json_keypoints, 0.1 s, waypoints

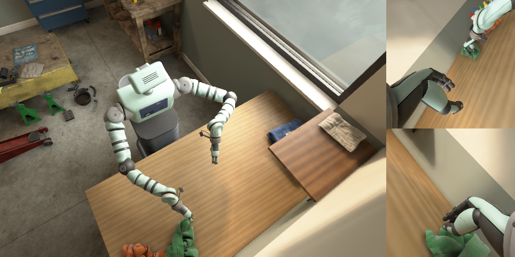R 763 -112 65, 35 9 -93, 90 25 37, 1, tips 11 33 104, 20 46 107, 2 47 106. L 563 158 196, 15 -7 -99, -89 42 -17, 34, tips 12 -16 104, 18 -62 106, 3 -63 105. Base. Camera 855 -188 1342, -40 27 -88, 51 86 3
{"right": {"points": [720.2, -123.3, 177.1, 753.3, -114.7, 61.6, 772.2, -109.4, 69.3], "thumb": [11.3, 32.9, 103.6], "index": [20.0, 46.0, 106.6], "middle": [2.2, 47.0, 106.0]}, "left": {"points": [544.9, 166.8, 314.8, 539.0, 169.1, 191.9, 587.3, 146.7, 201.1], "thumb": [12.4, -16.0, 104.0], "index": [17.7, -62.5, 105.5], "middle": [3.4, -62.8, 105.1]}, "base": [0.0, 0.0, 0.000]}

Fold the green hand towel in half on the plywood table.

{"right": {"points": [721.0, -126.0, 175.3, 732.7, -123.1, 51.2, 793.5, -106.0, 75.9], "thumb": [11.0, 7.1, 103.2], "index": [20.0, 71.1, 107.6], "middle": [2.2, 67.0, 106.0]}, "left": {"points": [544.8, 167.5, 314.4, 539.0, 169.4, 191.5, 587.9, 146.7, 201.0], "index": [17.8, -62.8, 105.4], "middle": [3.4, -63.4, 105.1]}, "base": [0.4, -0.5, 0.001]}
